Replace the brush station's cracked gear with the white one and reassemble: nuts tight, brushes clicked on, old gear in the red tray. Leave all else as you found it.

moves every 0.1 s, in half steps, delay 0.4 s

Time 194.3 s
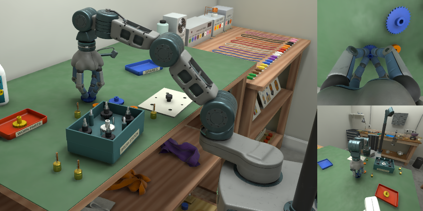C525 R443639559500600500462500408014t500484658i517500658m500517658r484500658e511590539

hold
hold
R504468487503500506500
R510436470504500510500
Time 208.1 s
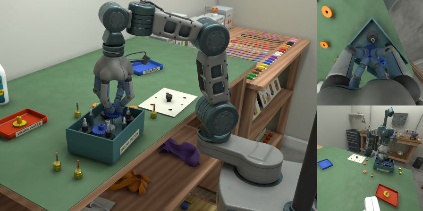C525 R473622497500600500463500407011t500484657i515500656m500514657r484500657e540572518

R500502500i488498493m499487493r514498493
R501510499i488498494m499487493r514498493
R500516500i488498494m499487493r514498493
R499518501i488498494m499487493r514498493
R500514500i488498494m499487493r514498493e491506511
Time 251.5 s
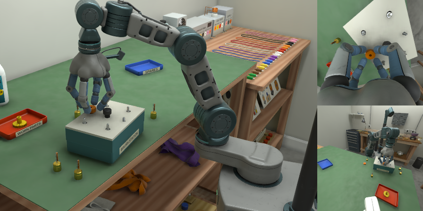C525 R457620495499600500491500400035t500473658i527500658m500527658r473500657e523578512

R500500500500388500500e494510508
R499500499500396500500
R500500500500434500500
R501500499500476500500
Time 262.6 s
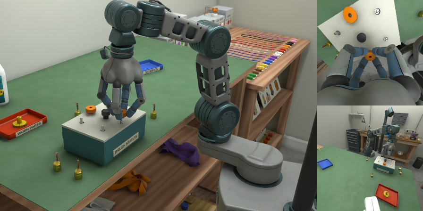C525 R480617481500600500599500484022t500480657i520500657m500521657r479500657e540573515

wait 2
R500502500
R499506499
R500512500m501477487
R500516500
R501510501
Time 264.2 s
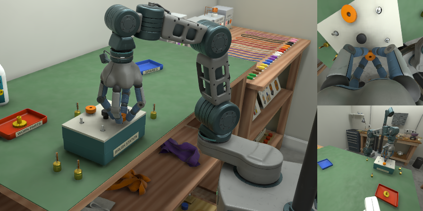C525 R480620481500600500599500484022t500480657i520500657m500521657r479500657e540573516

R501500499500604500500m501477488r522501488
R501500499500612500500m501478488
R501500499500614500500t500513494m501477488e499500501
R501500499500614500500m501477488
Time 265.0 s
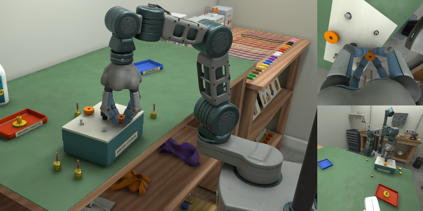C525 R480621481500600500568500426022t500480657i520500657m500521657r479500657e541573516

R501500499499614499500m502477488r522501488
R500500497500612500500i477501488m502477488
R500500497500612500500i477501488m502477488
R500500497500614500500i477501488m502478488
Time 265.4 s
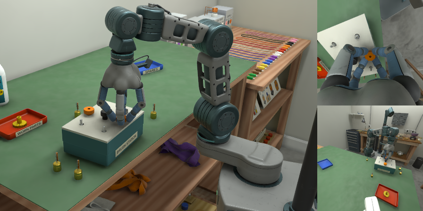C525 R480621481500600500491500400022t500480657i520500657m500521657r479500657e542572515

R499500499500612500500m502477488
R499500499500612500500i477501487m502477487r522501488e500500497
R499500499500614500500i477501487m502477487r522501488
R500500500500614500500m502477488
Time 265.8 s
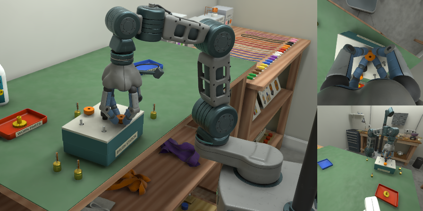C525 R480621481500600500420500440022t500480657i520500657m500521657r479500657e543572513

R500500500500612500500i477501487m502478488
R500500500500612500500m502477488
R500500500500612500500m502477488
R500500500500612500500m502477488
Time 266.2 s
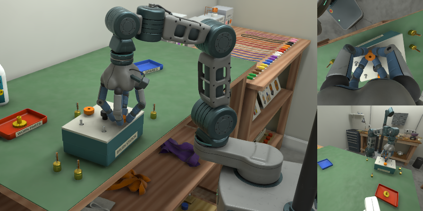C525 R480621480500600500402500520022t500480657i520500657m500521657r479500657e543571512

R499500501500612500500m502477488
R499500501500614500500i477501487m502477487r522501488
R500500500500614500500i477501487m502477487r522501488e504500490
R500502500500612500500i477501487m502477487r522501488
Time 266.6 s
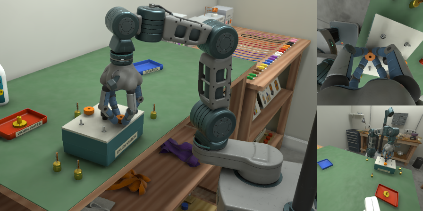C525 R480621480500600500449500586022t500480657i520500657m500521657r479500657e544571509

R500500500500612500500m502477488
R500500500501606499500i477501487m502478488r522501488
R500500500501566499500m502478488
R500500500500524500500m502477488
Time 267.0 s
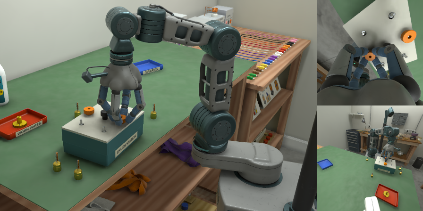C525 R480621480500600500530500595022t500480657i520500657m500521657r479500657e545571506

Rm502477488
Rm502477488
Rt500510495i483501491m501483491r517501492
Rt500503499i494500498m500494498r506500498
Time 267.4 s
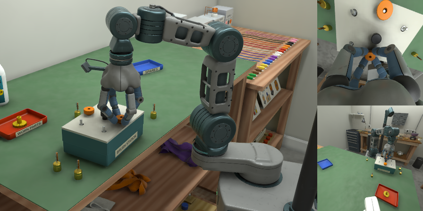C525 R480621480501600500584500554022t500480657i520500657m500521657r479500657e546571503

R500496500t500499500i501500500m500501500r499500500
Rt500497500i503500500m500503500r497500500
R500496500500492500500t500495499i504500499m500504499r495500499
R500494500500454500500
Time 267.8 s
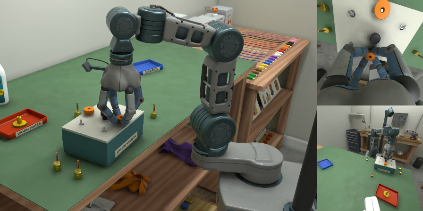C525 R480621480500600500585500552023t500480657i520500657m500521657r479500657e547571503

R500496500500412500500t500497500i503500500m500502500r498500500
R500498500500392500500
R500498500500386500500t500499501
R500496500500386500500i501500500e491500523
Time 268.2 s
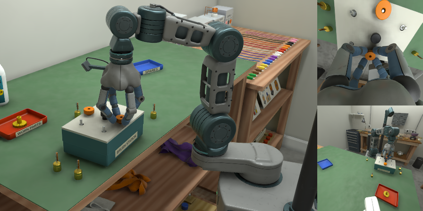C525 R480620480500600500582500558031t500475657i524500657m500525657r475500657e546571503

R500498500500388500500i501500500
R501498501500388500500i501500500
R501498499500388500500
R501498499499388499500
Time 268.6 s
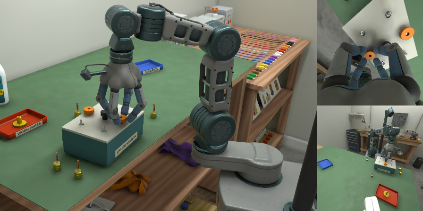C525 R480620480500600500516500599034t500473657i526500657m500527657r473500657e545571505

R501498501499388499500
R500498500500388500500
R500500500500388500500
R501502501500388500500
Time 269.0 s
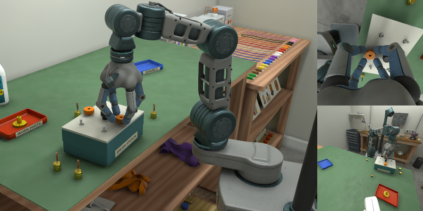C525 R480619480500600501437499578035t500473658i527500657m500527657r473500657e544571509

R501500501500386500500
R501498501500386500500
R500500500500388500500
R500500500500388500500
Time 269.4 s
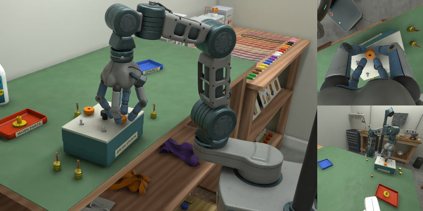C525 R480619480500600500400500506035t500473658i527500657m500527657r473500657e543571511

R500500500500388500500
R500500500500388500500
R500500503501388499500
R499500501500386500500
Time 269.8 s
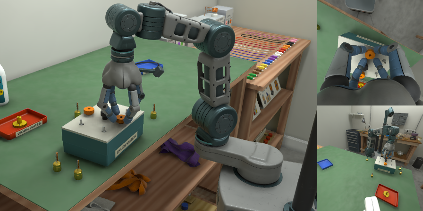C525 R480619480500600500429500430035t500473658i527500657m500527657r473500657e542572513

R499500501500386500500
R500500500500388500500
R500500500500388500500
R500500500500386500500
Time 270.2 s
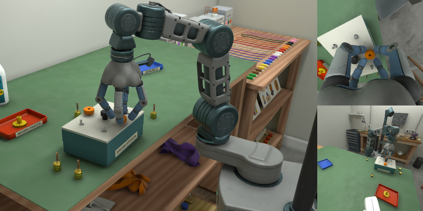C525 R480619481500600500504500400035t500473658i527500657m500527657r473500657e541572514

R500500500500386500500
R499500501499388501500
R497500500499396501500
R500500500500434500500
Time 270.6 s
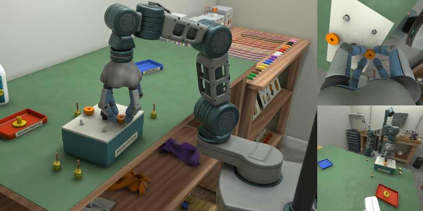C525 R480619481500600500577500437035t500473658i527500657m500527657r473500657e541572515

R500500500500476500500
hold
hold
R500504500t500505500i495500500m500496500r504500500
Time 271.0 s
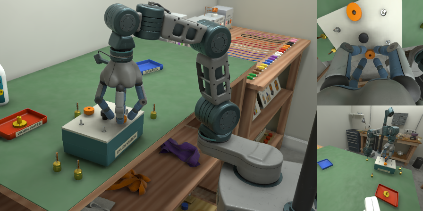C525 R480619481500600500600500509035t500473658i527500657m500527657r473500657e540573515

R500508500
R500508500t500505500i495500500m500495500r505500500
R500506500500508500500t500505500i495500500m500501500r499500500
R500504500500546500500t500504498i495500498m500494498r505500498e499504504
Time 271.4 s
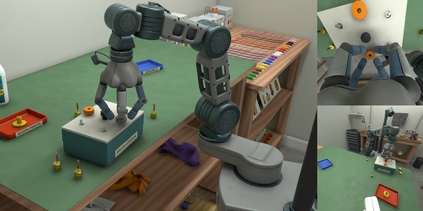C525 R480619481500600500599500513034t500473658i527500657m500526657r473500657e540573515

R501502501501588499500t500511495i484500492m500482492r517500492
R503502500501608499500t500516490i474500484m500472484r527500485
R501500499500612500500t500518490i473500483m500471483r528500484
R503500500500614500500
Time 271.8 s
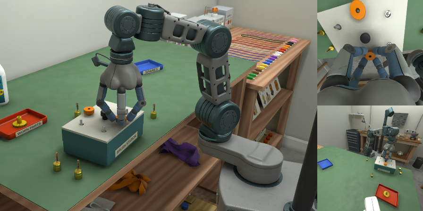C525 R480621481500600500600500507027t500479658i522500658m500525658r476500658e540573516

R501498499500614500500t500516491i474500484
R501498499501612499500
R501498499500612500500
R501498499500614500500
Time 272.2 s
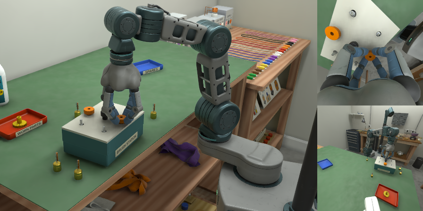C525 R480621481500600500575500434022t500481656i520500656m500522657r479500656e540573516

R500498500500614500500e499500499
R500498500501612499500
R500498500501612499500
R499500499500612500500
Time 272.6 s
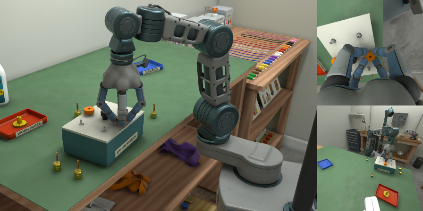C525 R480621481500600500501500400022t500481656i520500656m500522657r479500656e542572515

R500498500500612500500
R499498499500614500500
R499500499501614499500
R500498500500612500500
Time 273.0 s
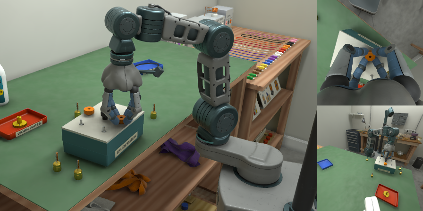C525 R480621480501600500426500432022t500481656i520500656m500521657r479500656e542572514

R499498501500612500500
R499500501500614500500e501500496
R499500501500614500500
R499498501500612500500
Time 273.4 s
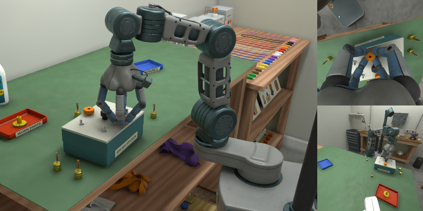C525 R480621480500600500400500509022t500481656i520500656m500522657r479500656e543572512

R500498500500612500500
R500500500500612500500
R500500500500612500500
R500498500500614500500
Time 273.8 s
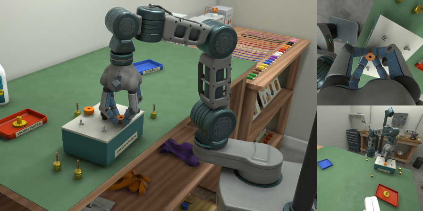C525 R480621480500600500440500580022t500480656i520500656m500521657r479500656e543571511

R501498501500614500500
R501500501500612500500e507498490
R501500501500604500500
R501498501500566500500
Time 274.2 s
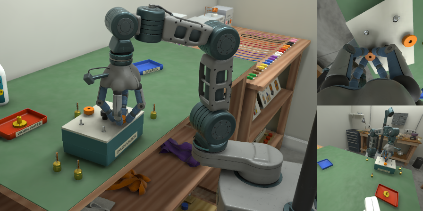C525 R480621480500600500520500598022t500481656i520500656m500522657r479500656e545571507

hold
hold
hold
Rt500508496i486501493m500485492r514501493
